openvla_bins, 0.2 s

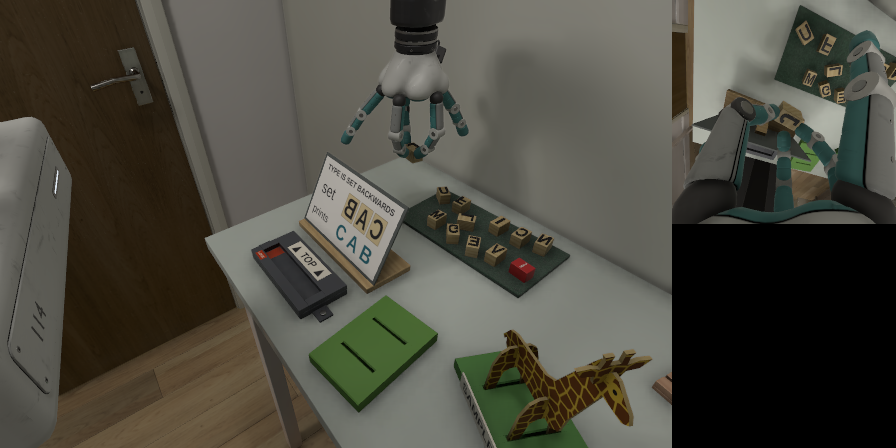R 120 -130 669, 5 80 60, 6 60 -80, 26, tips 0 -22 147, 100 -33 140, 13 19 146, -11 15 145, -100 -33 140. Base. Camera 482, -7 -79 -61

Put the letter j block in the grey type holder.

105 133 101 122 78 97 18 128 128 128 128 128 128 128 128 128 128 128 128 128 128 128 128 128 128
